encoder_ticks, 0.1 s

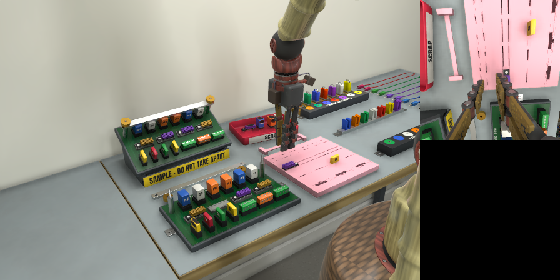R joints 16 13 36 92 0 38 -104, 551 -151 81, 0 0 -100, -100 5 0, 24. Torso joints 258. Base. Camera -160 514 589, 77 -45 -46, -53 -84 -6
2234,2199,2462,3095,2051,2479,869,24,258,0,0,2048

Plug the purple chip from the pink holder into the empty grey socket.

2235,2163,2486,3148,2047,2445,860,24,258,0,0,2048
